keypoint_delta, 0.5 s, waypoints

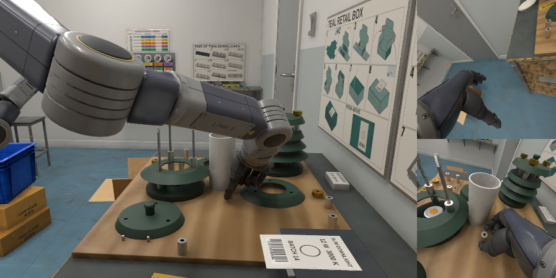R 51 290 667, -38 91 14, 36 0 93, 16, tips 15 25 124, 15 69 126, 6 43 74, -10 40 66, -22 39 60. L -383 202 1081, 0 100 0, -79 0 -62, 96, tips 15 12 123, 21 -106 124, 4 -106 125, -13 -107 122, -28 -104 102. Base. Camera 321, 0 25 97, 100 0 0

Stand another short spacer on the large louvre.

R500500500504500510496500490t500507500i500491500m500500500r500500500l500500500 L500500500500500500500500500 B500500500
